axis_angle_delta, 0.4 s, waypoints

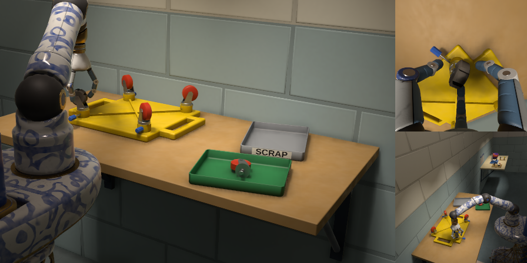R 583 296 102, 0 1 -100, 98 22 0, 67, tips 0 -47 146, 34 20 147, -33 19 147. Base. Camera -862 -819 595, 86 39 -33, 42 -91 3

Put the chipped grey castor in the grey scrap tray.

gripper: 5.2; thumb: 0.0 0.8 0.0; index: -0.8 -0.4 0.0; middle: 0.6 -0.3 0.0
base: 0.0 0.0 0.0
